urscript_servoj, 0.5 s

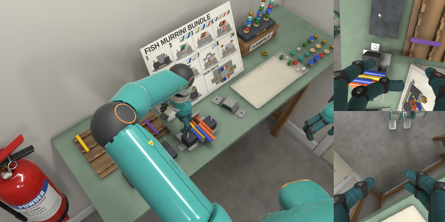R joints 87 64 -60 124 99 -95 -10, 362 -158 166, 0 0 -100, 0 100 0, 50, tips 0 -34 146, 12 33 147, -12 33 147. L joints 115 66 -116 97 -68 63 82, 487 265 103, 0 0 -100, 77 64 0, 63, tips 0 72 146, 12 -31 147, -12 15 123. Torso joints 479. Base. Camera -33 358 933, 57 -6 -82, -11 -99 0
servoj([1.5244, 1.1189, -1.0496, 2.1649, 1.7237, -1.6644, -0.1806]) # right
rq_move(155) # right
set_thumb([0.000, -0.034, 0.146]) # right
set_index([0.012, 0.033, 0.147]) # right
set_middle([-0.012, 0.033, 0.147]) # right
servoj([2.0090, 1.1591, -2.0304, 1.6923, -1.1898, 1.1009, 1.4296]) # left
rq_move(128) # left
set_thumb([0.000, 0.072, 0.146]) # left
set_index([0.012, -0.031, 0.147]) # left
set_middle([-0.012, 0.015, 0.123]) # left
set_torso([0.479])
set_base([0.000, 0.000, 0.0000])

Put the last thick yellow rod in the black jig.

servoj([1.5221, 1.1175, -1.0517, 2.1633, 1.7223, -1.6634, -0.1819]) # right
rq_move(154) # right
servoj([1.8854, 1.2990, -2.0201, 1.4828, -1.1626, 1.1405, 1.0805]) # left
rq_move(126) # left
set_thumb([0.000, 0.073, 0.146]) # left
set_index([0.012, -0.032, 0.147]) # left
